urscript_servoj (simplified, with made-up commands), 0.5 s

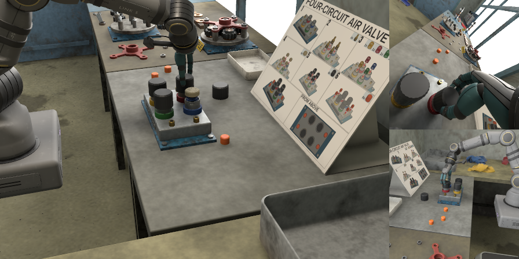R joints 30 24 27 92 29 57 -85, 514 38 101, 0 0 -100, 42 91 -1, 39, tips 12 12 104, 21 64 105, 5 64 105. Torso joints 510. Base. Camera 253 -1029 562, 22 84 -49, 96 -27 -2
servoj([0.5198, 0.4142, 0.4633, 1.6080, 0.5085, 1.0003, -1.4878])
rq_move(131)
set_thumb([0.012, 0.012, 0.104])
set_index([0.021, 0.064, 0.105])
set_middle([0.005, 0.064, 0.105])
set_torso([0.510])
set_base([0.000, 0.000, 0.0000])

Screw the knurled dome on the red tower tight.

servoj([0.1938, 0.1113, 0.2344, 1.9679, 0.0601, 0.4259, -0.1272])
rq_move(178)
set_thumb([0.014, 0.032, 0.100])
set_index([0.019, 0.054, 0.103])
set_middle([0.005, 0.054, 0.102])
